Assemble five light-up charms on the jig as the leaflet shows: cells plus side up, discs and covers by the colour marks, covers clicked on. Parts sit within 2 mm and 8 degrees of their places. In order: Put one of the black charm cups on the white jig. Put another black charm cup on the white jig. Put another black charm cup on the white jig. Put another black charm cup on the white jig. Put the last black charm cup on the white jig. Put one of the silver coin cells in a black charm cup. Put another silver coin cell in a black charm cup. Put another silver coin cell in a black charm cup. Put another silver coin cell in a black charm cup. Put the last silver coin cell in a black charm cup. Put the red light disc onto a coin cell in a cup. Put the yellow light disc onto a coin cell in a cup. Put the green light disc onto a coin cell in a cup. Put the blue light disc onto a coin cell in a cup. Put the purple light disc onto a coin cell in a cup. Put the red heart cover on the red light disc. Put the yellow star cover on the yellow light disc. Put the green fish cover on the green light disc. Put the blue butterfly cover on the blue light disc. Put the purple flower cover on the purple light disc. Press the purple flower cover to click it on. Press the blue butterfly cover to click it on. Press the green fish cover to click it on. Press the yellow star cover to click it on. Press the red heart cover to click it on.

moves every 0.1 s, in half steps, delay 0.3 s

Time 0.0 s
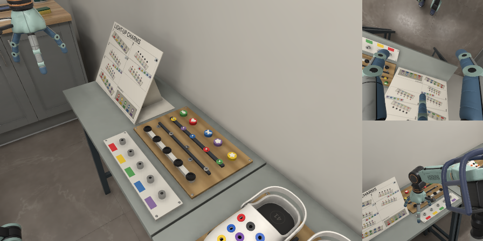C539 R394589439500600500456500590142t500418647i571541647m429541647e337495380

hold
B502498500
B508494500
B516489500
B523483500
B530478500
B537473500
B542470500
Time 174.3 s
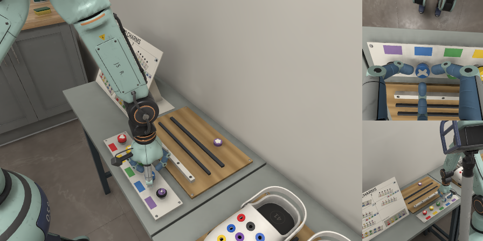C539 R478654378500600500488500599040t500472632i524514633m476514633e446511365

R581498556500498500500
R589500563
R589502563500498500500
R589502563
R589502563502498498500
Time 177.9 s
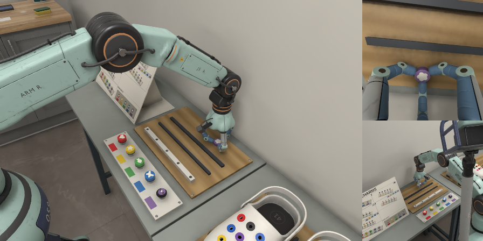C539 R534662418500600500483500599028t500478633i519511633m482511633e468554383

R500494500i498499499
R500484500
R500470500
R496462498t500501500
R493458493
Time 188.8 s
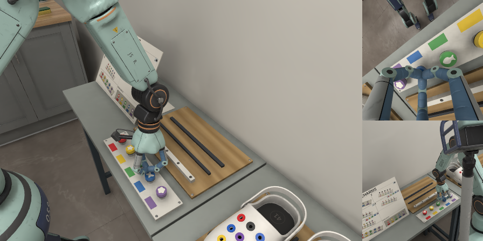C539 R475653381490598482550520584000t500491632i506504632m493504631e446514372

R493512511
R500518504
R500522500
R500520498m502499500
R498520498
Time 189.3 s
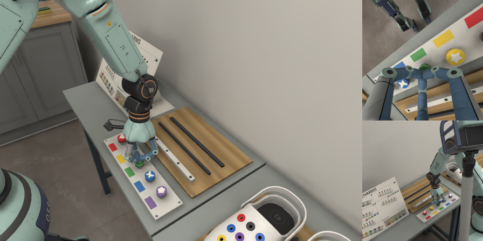C539 R468654391490598482549521584000t500492632i506504632m492504631e443515378

hold
Rt500502500
R498518496m501501501
hold
hold
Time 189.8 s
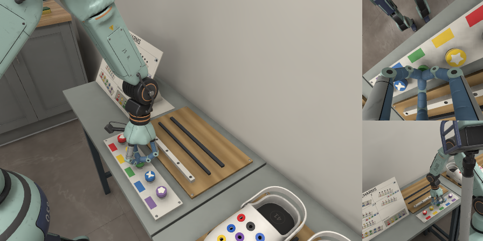C539 R468656392490598483550520585000t500491631i506503630m493503629e444516379

R498512498t500504499i496499499m504499500
R498504498t500509496i489495494m510495495
R500494498t500513492i484491488m515492489
R498486500i484491487m515492488
R491484511m515492487
R481488526i484490486m516491487
R469494549
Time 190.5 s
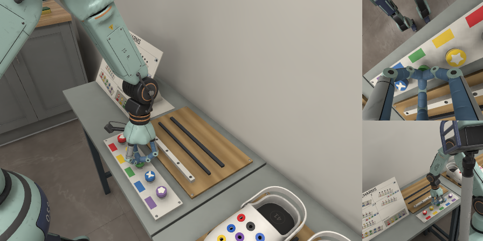C539 R468655392490598483550520584000t500494631i505503631m494503631e443515378

R460498561t500509493i486492488m513493489
R463502553t500506495i491495492m509496493
R477504534500500500500t500501498i496498497m503498497
R488508517t500499499i498500499m500500499
R498514504t500500499i499500499
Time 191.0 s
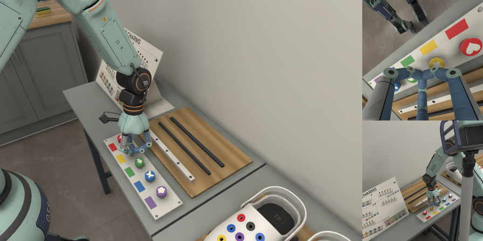C539 R462653401490598482550521584000t500493632i505503632m494503631e439514383

R500520500
R500522500
R500520498
R500518498t500504498i495499498m504499499
R500518498t500509496i489495494m510496495
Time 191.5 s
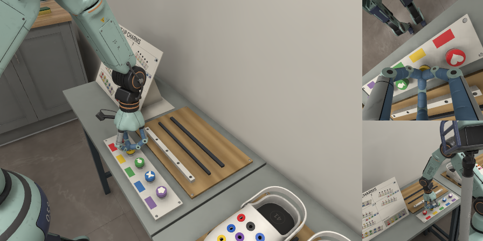C539 R458655406490598482550521584000t500491632i506503631m492503631e439516387

Rt500513492i484492488m516493489
hold
hold
R500512498t500512493i483491488m516492489
R500504498t500510495i486493490m514494491
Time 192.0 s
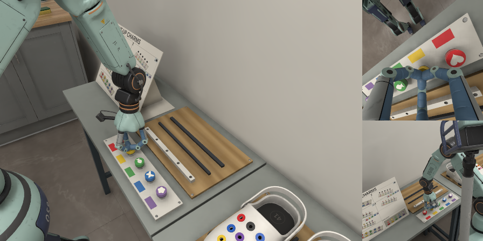C539 R458656406490598483550520585000t500492630i505503630m493502629e439517387

R500494498t500506497i490496494m509496495
R500486500t500502499i496499498m503500498
R493484511t500499500i498500500m501501500
R481488528
R467494547i498500499
R460498561
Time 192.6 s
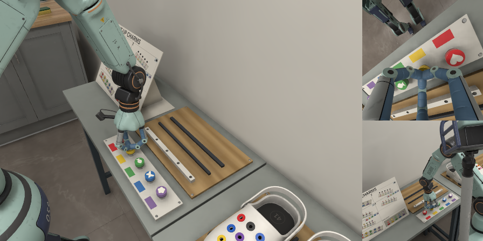C539 R458654406490598483550520584000t500492632i505503631m493503631e437515386

R465502553t500502499
R477504536
R488508517
R496514504
R500520500t500502499
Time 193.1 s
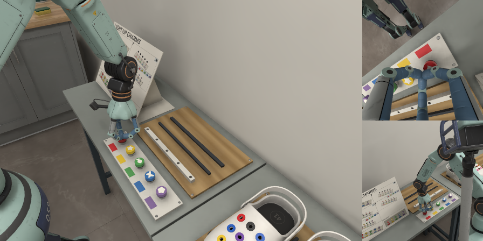C539 R450653418490598482549521584000t500491632i506504632m493504632e433516392

R500522498
R500520498
R500520498t500504498i495498498m504499498
Rt500509495i489495493m510495494
Rt500513491i483492487m516492488
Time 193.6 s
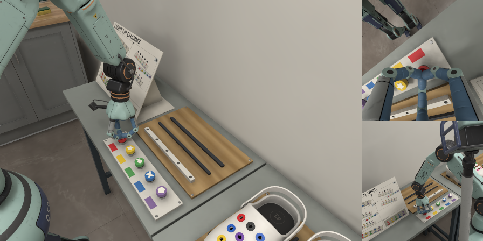C539 R449656420490598483550520584000t500492632i506503631m493503630e433518394

R500508498
R500496496i484491488
R502484496t500512493i483491487m516492488
R502476498
R500482500
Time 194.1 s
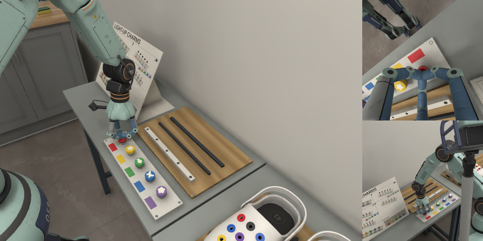C539 R449656420490598483550520585000t500493630i506503630m494503630e433518394

hold
R500498500t500510492i485492487m514493488
Rt500505495i490495492m509496493
Rt500501498i496498497m504499497
Rt500499499i498500499m501500499
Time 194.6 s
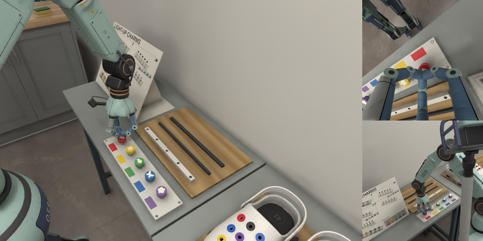C539 R449652420490598482550520584000t500494632i505503632m494503631e432516392

Rt500498500i501501500m499502500
R500496500500498498500t500489502i509506501m491506501
R506488497502496498500t500480501i519512501m482511501
R515476491506490499500t500479501i520512500m481511501
R530468481510482499500i514508500
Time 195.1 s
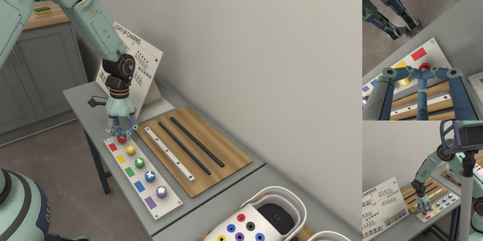C539 R449652419490598482550521584000t500491632i506504632m493504632e432516392

R545462472512474499500
R556460465512466499500t500499500m498501500
R564460462512462497500t500500499i501500500
R566464462510462497500t500501499i500499500
R566466460510460497500
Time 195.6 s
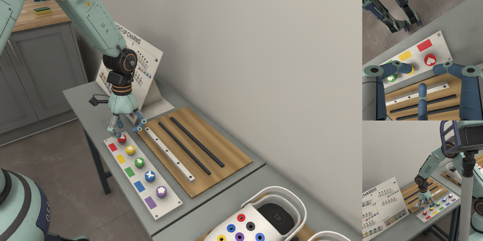C539 R455645416493599488538514591047t500468634i526516633m473516633e431510385

R560472463511462495500
R549484470509468495500
R536494479506478497500
R521498488502488498500
R509500495500494498500
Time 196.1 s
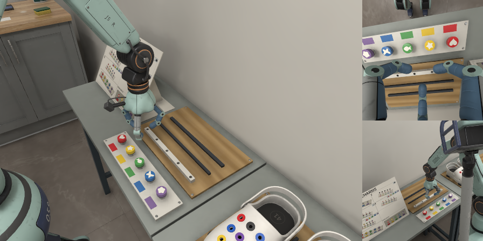C539 R474635405499600498500502600047t500469633i527516633m473516633e433504371

hold
hold
R500500500
hold
hold
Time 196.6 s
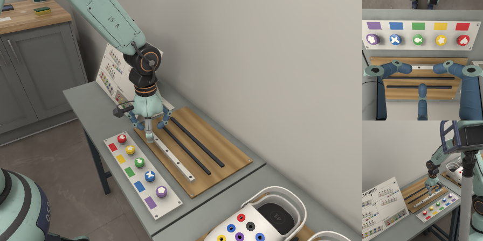C539 R478635403500600500491500600047t500469633i527516633m473516633e433504370

hold
hold
hold
hold
hold
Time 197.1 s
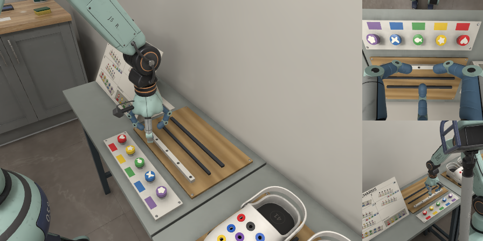C539 R478635403501600500492500600047t500469633i527516633m473516633e433504370

hold
hold
hold
hold
hold
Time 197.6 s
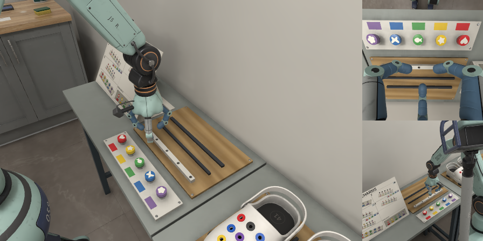C539 R478635403501600500492500600047t500469633i527516633m473516633e433504370

done
